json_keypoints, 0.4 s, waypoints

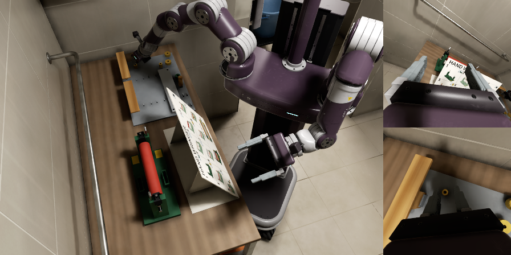R -36 -763 69, -18 -60 -78, -97 26 2, 34. L 445 15 344, 63 -71 -32, -63 -70 34, 94. Base. Camera 942 119 1170, -52 -31 -80, -47 88 -3
{"right": {"points": [-14.9, -690.8, 162.3, -10.3, -770.2, 68.5, -62.6, -756.1, 69.6]}, "left": {"points": [370.1, 100.7, 382.9, 409.5, -24.7, 363.5, 480.9, 55.5, 325.1]}, "base": [0.0, 0.0, 0.000]}

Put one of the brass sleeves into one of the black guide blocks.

{"right": {"points": [-12.7, -706.4, 124.1, -9.1, -785.4, 30.2, -59.4, -771.8, 31.3]}, "left": {"points": [370.3, 100.3, 382.8, 409.7, -25.1, 363.5, 481.0, 55.1, 325.0]}}
